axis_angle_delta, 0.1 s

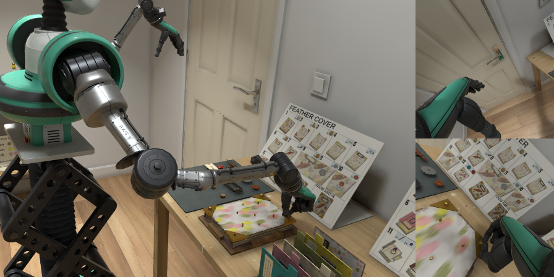R 506 -512 47, -1 0 -100, 99 14 -1, 0, tips 17 40 107, 19 52 108, 7 44 74, -10 40 66, -21 39 60. L 537 259 382, 0 0 -100, -100 0 0, 96, tips 15 12 123, 21 -106 124, 4 -106 125, -13 -107 122, -28 -104 102. Base. Camera -260 -1100 651, 56 74 -38, 81 -58 7

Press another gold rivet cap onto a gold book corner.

right position: 0.0 0.0 -0.3; thumb: 0.1 0.1 -0.2; index: 0.1 -0.3 -0.2; middle: 0.0 0.0 -0.2; ring: 0.0 0.0 -0.2; little: 0.1 0.0 -0.2
left position: 0.0 0.0 0.0
base: 0.0 0.0 0.0
